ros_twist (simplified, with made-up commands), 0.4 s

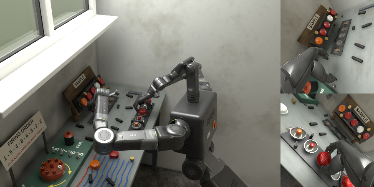R 429 -179 55, 1 0 -100, 88 47 1, 47, tips 15 14 124, 24 77 126, 7 75 123, -10 43 56, -22 42 51. L 565 122 153, 0 0 -100, -87 50 0, 74, tips 15 -2 124, 24 -91 125, 6 -91 125, -10 -40 66, -21 -39 60. Base. Camera -294 1261 1132, 39 -77 -51, -88 -47 2

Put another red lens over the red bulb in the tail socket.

right_twist: {linear: {x: -0.003, y: 0.023, z: 0.078}, angular: {x: 0.00, y: 0.00, z: 0.08}}
right_gripper: {position: 0.066}
right_thumb: {thumb_x: 0.000, thumb_y: -0.024, thumb_z: 0.000}
right_index: {index_x: 0.000, index_y: 0.030, index_z: 0.000}
right_middle: {middle_x: 0.000, middle_y: 0.030, middle_z: 0.003}
right_ring: {ring_x: 0.001, ring_y: 0.000, ring_z: 0.007}
right_little: {little_x: -0.001, little_y: -0.002, little_z: 0.008}
left_twist: {linear: {x: 0.112, y: -0.002, z: -0.002}, angular: {x: 0.00, y: 0.00, z: 0.00}}
left_gripper: {position: 0.075}
left_thumb: {thumb_x: 0.000, thumb_y: 0.000, thumb_z: 0.000}
left_index: {index_x: 0.000, index_y: 0.000, index_z: 0.000}
left_middle: {middle_x: 0.000, middle_y: 0.000, middle_z: 0.000}
left_ring: {ring_x: 0.000, ring_y: 0.000, ring_z: 0.000}
left_little: {little_x: 0.000, little_y: 0.000, little_z: 0.000}
cmd_vel: {linear: {x: 0.000, y: 0.000}, angular: {z: 0.000}}
